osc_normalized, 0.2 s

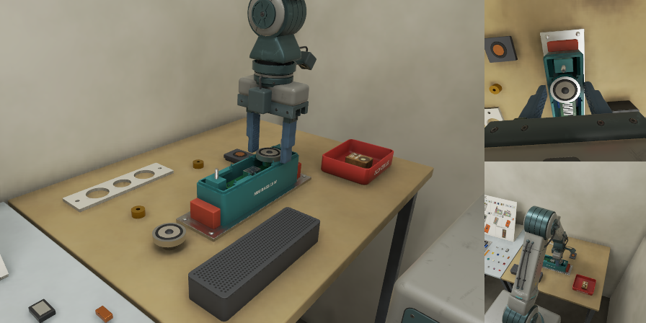R 485 27 876, 0 0 -100, -99 -10 0, 59. Camera 70 514 1138, 64 -65 -41, -70 -71 2

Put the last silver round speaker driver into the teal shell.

[-0.002, 0.013, 0.125, 0.000, 0.000, 0.000, -0.06]
